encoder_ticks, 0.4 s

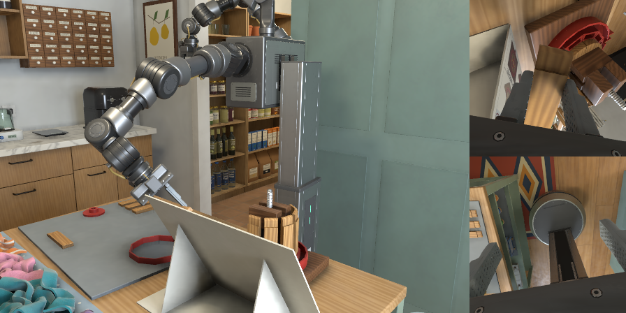R joints 149 -7 -131 100 -31 50 -158, 451 -12 521, 0 0 -100, 0 -100 0, 110. L joints -52 82 -18 46 -77 33 6, -111 719 181, -56 -38 -74, -29 -74 60, 33. Torso joints 908. Base. Camera -821 1469 563, 56 -80 -22, -82 -57 0
3743,1967,559,3181,1695,2621,250,110,1460,2985,1843,2572,1167,2420,2119,33,908,0,0,2048

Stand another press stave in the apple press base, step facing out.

3743,1967,560,3183,1696,2619,251,110,1596,2997,1635,2642,1179,2426,1978,24,909,0,0,2048
